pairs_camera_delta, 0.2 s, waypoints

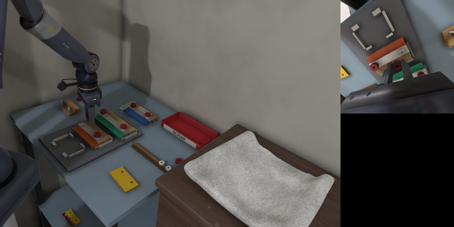R -303 15 990, -10 84 53, -56 -48 67, 25. Camera 652, 10 -84 -53

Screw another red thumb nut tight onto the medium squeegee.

position x=-26 y=-1 z=+4 rotation rx=+1.7 ry=-10.4 rz=-6.2 grip=-25
